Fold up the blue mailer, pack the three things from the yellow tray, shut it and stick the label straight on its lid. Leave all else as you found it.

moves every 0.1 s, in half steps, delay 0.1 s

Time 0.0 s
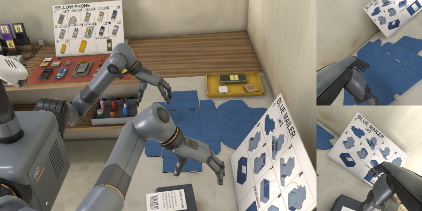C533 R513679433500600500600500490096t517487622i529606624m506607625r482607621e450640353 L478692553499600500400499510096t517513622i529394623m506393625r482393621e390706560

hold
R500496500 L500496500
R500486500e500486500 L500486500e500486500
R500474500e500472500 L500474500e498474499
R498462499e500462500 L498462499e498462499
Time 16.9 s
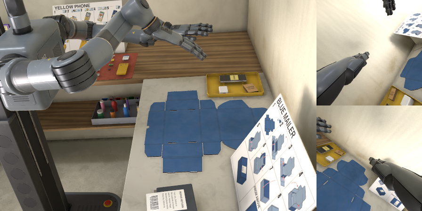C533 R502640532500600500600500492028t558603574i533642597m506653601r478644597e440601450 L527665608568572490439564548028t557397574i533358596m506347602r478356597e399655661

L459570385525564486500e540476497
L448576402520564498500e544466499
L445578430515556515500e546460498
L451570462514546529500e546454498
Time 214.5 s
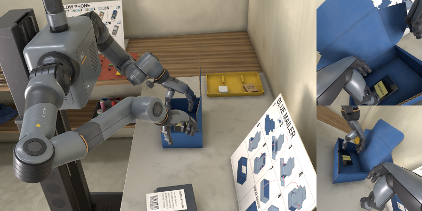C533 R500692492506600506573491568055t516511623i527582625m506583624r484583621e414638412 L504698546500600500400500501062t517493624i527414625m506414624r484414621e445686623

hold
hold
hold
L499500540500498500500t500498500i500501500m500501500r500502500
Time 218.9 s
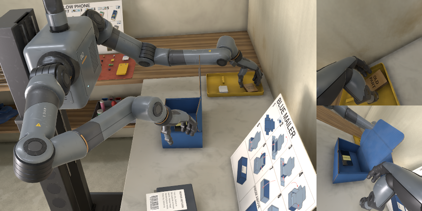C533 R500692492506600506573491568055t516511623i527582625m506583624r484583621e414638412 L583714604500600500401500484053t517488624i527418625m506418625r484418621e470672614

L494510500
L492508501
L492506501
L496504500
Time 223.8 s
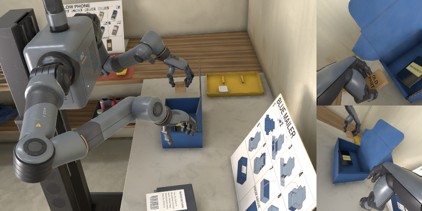C533 R500692492506600506573492568055t516511623i527582625m506583624r484583621e414638412 L505694580500600500400500506041t517483624i526425625m506425624r485430622e416689630

L503500408e555516454
L503500408500502502500
L503500406500502502500
L501506410498504500500
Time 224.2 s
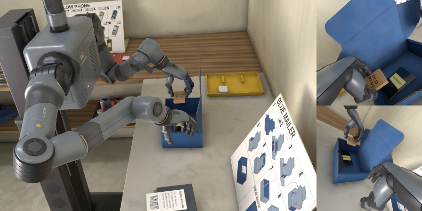C533 R500692492506600506573492568055t516511623i527582625m506583624r484583621e414638412 L504694560500600500400500508041t517483624i526425625m506425624r485430622e427693619

L499534432
L499564458
L498574480
L500568494
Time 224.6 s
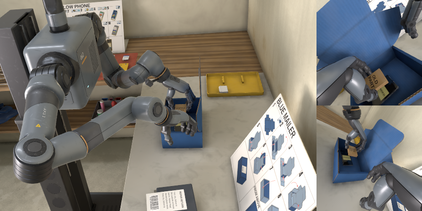C533 R500692492506600506573491568055t516511623i527582625m506583624r484583621e414638412 L505702545500600500400500510041t517483624i526425625m506425624r485430622e431694611

L500552500
L500538502
L500520500
hold
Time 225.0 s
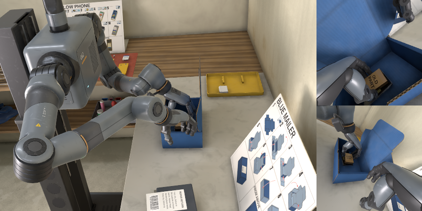C533 R500692492506600506573491568055t516511623i527582625m506583624r484583621e414638412 L504713544500600500400500510041t517483624i526425625m506425624r485430622e426695614

hold
hold
Lt500495500i500503500m500502500
Lt500499500i500501500m500501500r500501500
Lt500501500i500499500m500499500r500499500
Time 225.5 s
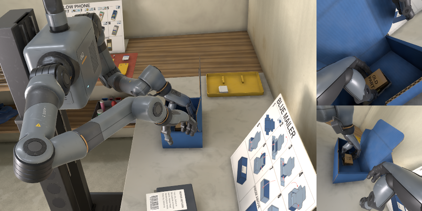C533 R500692492506600506573491568055t516511623i527582625m506583624r484583621e414638412 L504714544500600500400500510042t517484624i526425625m506425624r485430622e426695614

Lt500501500i500498500m500498500r500498500
Lt500502500i500497500m500497500r500497500
Lt500502500i500497500m500497500r500496500
Lt500503500i500497500r500496500
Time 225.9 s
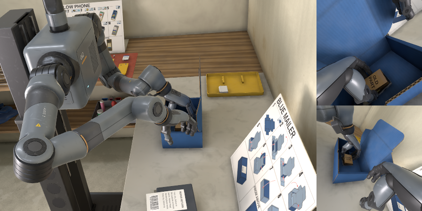C533 R500692492506600506573491568055t516511623i527582625m506583624r484583621e414638412 L504714544500600500400500510047t517486624i526422625m506422624r485427622e426695614

Lt500501500r499492500
Lm500499500r499494499
hold
hold
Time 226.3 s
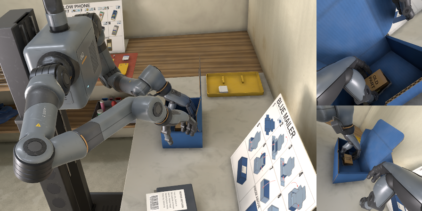C533 R500692492506600506573491568055t516511623i527582625m506583624r484583621e414638412 L504714544500600500400500510051t517487624i527420625m506420624r484419621e426695614

hold
L500490500e508498501
L500474500e514498499
L500454502e519498491
L498438502e525500484
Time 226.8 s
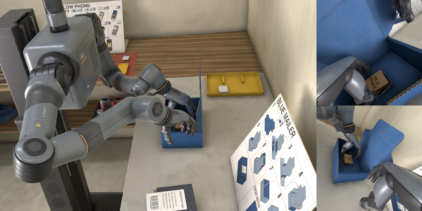C533 R500692492506600506573491568055t516511623i527582625m506582624r484583621e414638412 L504711544500600500400500510051t517487624i527420625m506420624r484419621e428694613

L498426500e532500478
L500422500e538498473
L500442500
L500472500
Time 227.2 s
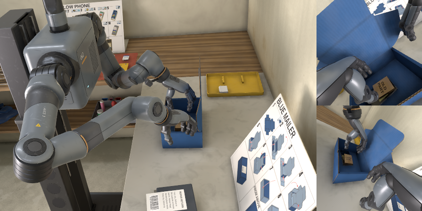C533 R500692492506600506573491568055t516511623i527582625m506583624r484583621e414638412 L504695544500600499400500510051t517487624i527420625m506420624r484419621e435694609

hold
hold
hold
hold
L499500542t500501500i500499500m500499500r500499500
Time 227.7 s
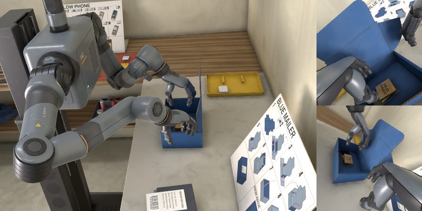C533 R500692492506600506573491568055t516511623i527582625m506583624r484583621e414638412 L504693544500600500400500510051t517487624i527420625m506420624r484419621e436694608

L498500584500498500500
L498500604498498500500i500499500m500499500
L498500604
L498500600498500500500
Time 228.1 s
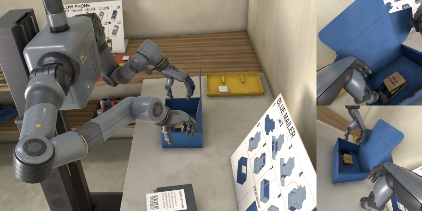C533 R500692492506600506573491568055t516511623i527582625m506583624r484583621e414638412 L504693562500600498400500509052t517488624i527419625m506419624r484418621e424693620

L501498596e433498515
L513496595498498498500e447502494
L525496594e476498502
L535496594498498500500
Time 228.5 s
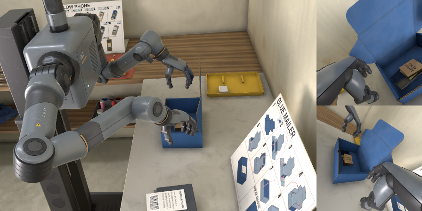C533 R500692492506600506573491568055t516511623i527582625m506583624r484583621e414638412 L506693583500600496400500508053t517488624i527419625m506419624r484418621e414692622

L545496589
L563498567498498500500
L582502544498498500500
L594504529498498500500
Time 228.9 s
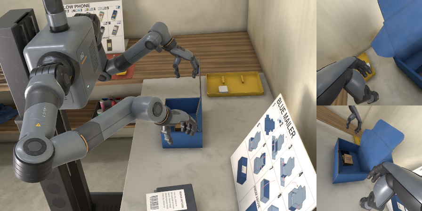C533 R500692492506600506573491568055t516511623i527582625m506583624r484583621e414638412 L515692598499600494400500508053t517488624i527419625m506419624r484418621e418691625

L598504523498498498500
L595510515496498498500
L595516507496498498500
L594524493496498498500
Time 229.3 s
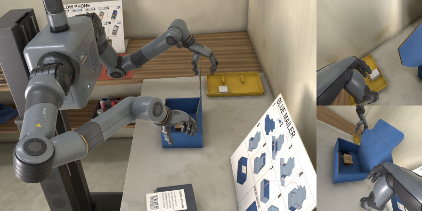C533 R500692492506600506573491568055t516511623i527582625m506583624r484583621e414638412 L536693604499600491400500507053t517488624i527419625m506419624r484418621e435689625

L587528483496498500500
L553520486498498500500
L517508493500498498500
hold
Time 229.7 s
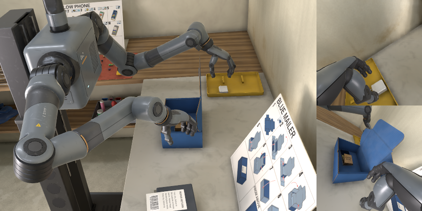C533 R500692492506600506573491568055t516511623i527582625m506583624r484583621e414638412 L553698602498599488400499506053t517488624i527419625m506419624r484418621e447685622

hold
hold
hold
L500502498
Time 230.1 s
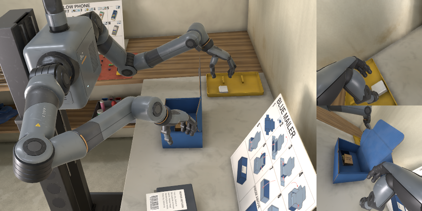C533 R500692492506600506573491568055t516511623i527582625m506583624r484583621e414638412 L553698602499599488400500505053t517488624i527419625m506419624r484418621e447686621

L500502498
hold
hold
hold
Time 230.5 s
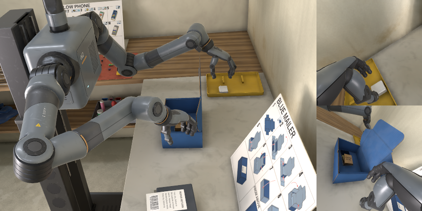C533 R500692492506600506573491568055t516511623i527582625m506583624r484583621e414638412 L553699601499599488400500505053t517488624i527419625m506419624r484418621e447686621

L506534500t500499500i500501500m500501500r500501500
L510564499
L506568500
L502554500
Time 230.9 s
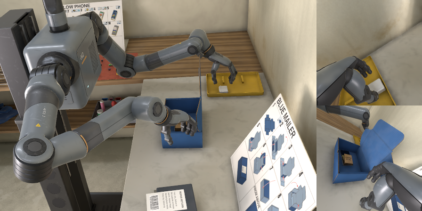C533 R500692492506600506573491568055t516511623i527582625m506583624r484583621e414638412 L554707601499599488400500505051t517487624i527420625m506420624r484419621e446687620

L500542500
L500532500
L500516498
hold
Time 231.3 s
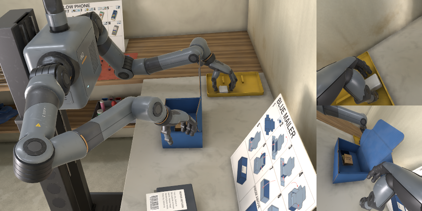C533 R500692492506600506573491568055t516511623i527582625m506583624r484583621e414638412 L554716601499599488400500505051t517487624i527420625m506420624r484419621e443688619

L500500500
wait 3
L498498500
L498496502
hold
